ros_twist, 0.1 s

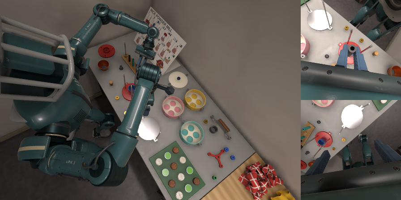R 416 -17 396, 0 0 -100, 0 -100 0, 110. L 398 267 255, -35 -60 -71, -86 51 0, 15. Base. Camera 368 -306 1020, 10 43 -90, 100 -4 9

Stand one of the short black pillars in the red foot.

right_twist: {linear: {x: 0.000, y: 0.000, z: 0.000}, angular: {x: 0.00, y: 0.00, z: 0.00}}
right_gripper: {position: 0.110}
left_twist: {linear: {x: 0.005, y: -0.008, z: -0.016}, angular: {x: 0.00, y: 0.00, z: 0.00}}
left_gripper: {position: 0.000}
cmd_vel: {linear: {x: 0.000, y: 0.000}, angular: {z: 0.00}}
